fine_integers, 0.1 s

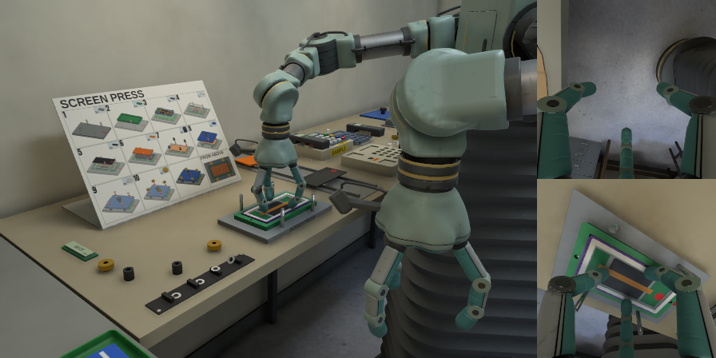R 497 23 842, 0 0 -100, -58 -81 0, 57, tips 0 -37 146, 32 18 147, -32 18 146. L 304 506 920, -1 1 -100, 20 -98 -1, 95, tips 0 55 146, 48 -28 146, -48 -27 147. Base. Camera 430 952 1229, 8 -94 -34, -100 -9 0
49685,2343,84188,29887,-9638,-7,5748,0,-3652,14639,3218,1824,14654,-3182,1829,14639,30432,50586,91987,-31132,-3222,110,9469,0,5537,14633,4805,-2785,14641,-4777,-2750,14661,0,0,0

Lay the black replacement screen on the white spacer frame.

49792,2439,84053,29891,-9626,-10,5785,0,-3693,14640,3234,1846,14731,-3204,1824,14638,30433,50576,91991,-31123,-3219,113,9530,0,5580,14630,4843,-2794,14641,-4779,-2731,14655,3,3,2
